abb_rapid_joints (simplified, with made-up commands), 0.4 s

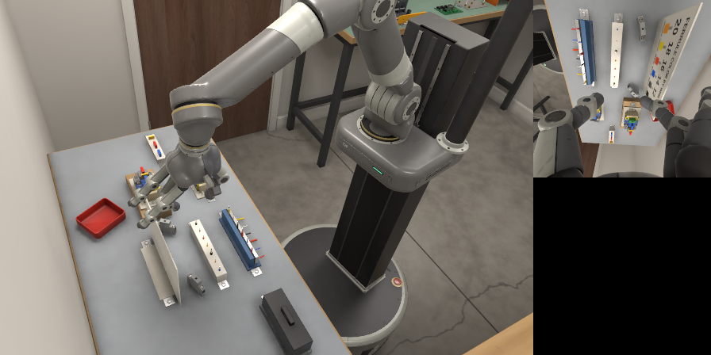R joints -2 30 -5 87 -27 75 -13, 652 -60 1092, -2 -14 -99, 99 -14 0, 62, tips 0 -44 176, 30 125 157, 0 41 178, -30 125 157. Torso joints 809. Camera 983 539 1831, -49 -53 -70, -79 61 9
MoveAbsJ [-1.8,30.3,-5.4,86.9,-26.9,75.0,-13.3], v10, fine, tool0;
g_MoveTo 61.6;
Set_thumb [0.0,-43.9,175.7];
Set_index [30.3,124.8,156.7];
Set_middle [0.0,41.0,177.6];
Set_ring [-30.3,124.7,156.9];
Set_torso [809.2];

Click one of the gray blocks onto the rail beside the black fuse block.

MoveAbsJ [0.3,31.1,3.8,88.5,-30.3,65.3,-44.2], v150, fine, tool0;
Set_thumb [0.0,-43.8,175.8];
Set_index [30.3,124.1,157.5];
Set_middle [0.0,40.5,177.7];
Set_ring [-30.3,124.6,157.0];
